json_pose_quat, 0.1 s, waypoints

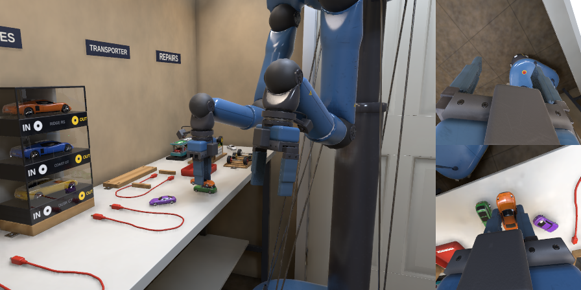R 425 80 63, 1 1 -100, 59 80 1, 31. L 312 414 143, 13 11 -98, 29 -96 -7, 94. Base. Camera 508 1064 356, -13 -97 -19, -99 13 -1
{"right": {"position": [0.425, 0.080, 0.063], "rotation": [0.003, 0.312, 0.950, 0.004], "gripper": 0.031}, "left": {"position": [0.312, 0.414, 0.143], "rotation": [0.046, -0.986, -0.142, -0.075], "gripper": 0.094}, "base": [0.000, 0.000, 0.000]}

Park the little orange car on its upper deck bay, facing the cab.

{"right": {"position": [0.424, 0.063, 0.090], "rotation": [0.006, 0.364, 0.931, 0.010], "gripper": 0.023}, "left": {"rotation": [0.046, -0.986, -0.139, -0.073]}, "base": [0.001, 0.001, 0.000]}
